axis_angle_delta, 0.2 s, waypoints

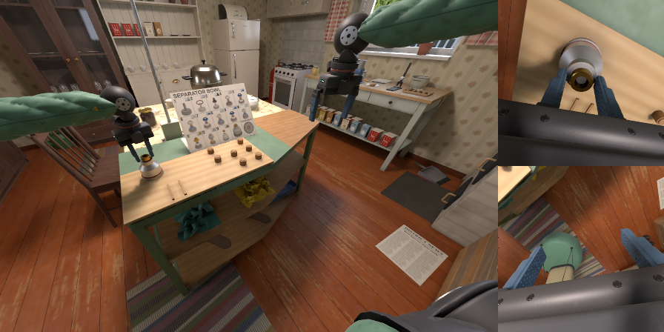R 602 -398 1054, 0 0 -100, 0 -100 0, 110. L 755 258 891, 0 0 -100, 53 -85 0, 40. Camera 140 -20 1262, 77 -18 -62, -23 -97 0

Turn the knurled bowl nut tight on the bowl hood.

right position: 0.0 0.0 0.0
left position: 0.0 0.0 0.0; rotation: 0.00 0.00 1.00 27.5
